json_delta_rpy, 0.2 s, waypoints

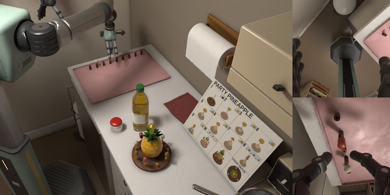R 654 -192 110, -8 9 -99, -74 -67 0, 29, tips 0 -25 145, 23 101 131, 0 22 147, -23 101 131. L 570 125 309, 0 0 -100, 0 -100 0, 126, tips 0 76 145, 23 -74 147, 0 -74 147, -23 -74 147. Base. Camera -685 -962 1113, 68 26 -68, 36 -93 0

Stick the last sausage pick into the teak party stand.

{"right": {"position": {"x": -0.5, "y": -1.0, "z": -0.1}, "rotation": {"roll": -0.1, "pitch": 0.0, "yaw": 0.0}, "thumb": {"thumb_x": 0.0, "thumb_y": 0.1, "thumb_z": 0.1}, "index": {"index_x": 0.0, "index_y": 2.5, "index_z": -2.5}, "middle": {"middle_x": 0.0, "middle_y": 0.1, "middle_z": 0.0}, "ring": {"ring_x": 0.0, "ring_y": 3.0, "ring_z": -2.9}}, "left": {"position": {"x": 0.2, "y": 0.3, "z": 0.0}}}
